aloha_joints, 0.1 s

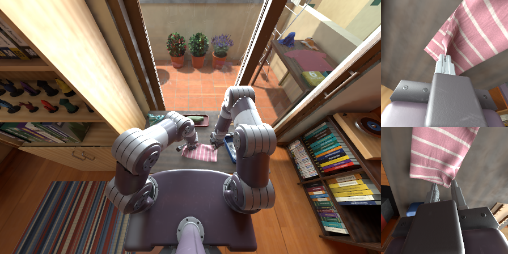R joints -3 48 29 102 5 1 -112, 382 -171 71, 0 0 -100, 94 35 0, 30. L joints -35 35 68 61 -52 13 18, 389 9 45, 20 8 -98, -90 -38 -22, 2. Torso joints 833. Base. Head 0 57. Camera 13 -1 895, 54 0 -84, 0 -100 0
[-0.608, 0.619, 1.188, 1.064, -0.900, 0.234, 0.309, 0.02, -0.055, 0.834, 0.510, 1.775, 0.079, 0.023, -1.949, 0.32, 0.833, 0.000, 0.000, 0.000, 0.000, 1.001]

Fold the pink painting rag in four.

[-0.673, 0.485, 1.434, 0.903, -1.065, 0.319, 0.524, 0.03, -0.055, 0.836, 0.508, 1.774, 0.078, 0.024, -1.948, 0.32, 0.833, 0.000, 0.000, 0.000, -0.002, 1.001]
